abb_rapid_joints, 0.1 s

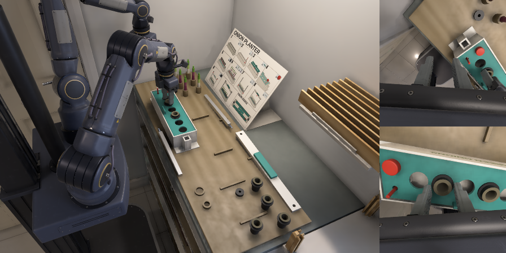R joints -51 63 -7 70 -9 62 38, 424 185 105, 1 -1 -100, 25 -97 1, 38. L joints 15 7 0 103 -21 66 37, 382 362 213, -1 0 -100, 69 -72 0, 32. Torso joints 582. Base. Camera 144 -745 854, 28 67 -69, 93 -38 0
T_ROB_R: MoveAbsJ [-51.0,63.5,-6.7,69.8,-9.4,61.9,38.4], vmax, fine, tool0;
T_ROB_R: g_MoveTo 37.5;
T_ROB_L: MoveAbsJ [14.6,6.7,-0.4,103.5,-21.3,66.2,37.0], vmax, fine, tool0;
T_ROB_L: g_MoveTo 31.5;
Set_torso [581.9];
Set_base [0.0,0.0,0.0];

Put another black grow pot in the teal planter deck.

T_ROB_R: MoveAbsJ [-50.5,60.2,-6.8,71.6,-9.6,63.3,37.4], vmax, fine, tool0;
Set_base [0.2,0.2,0.0];
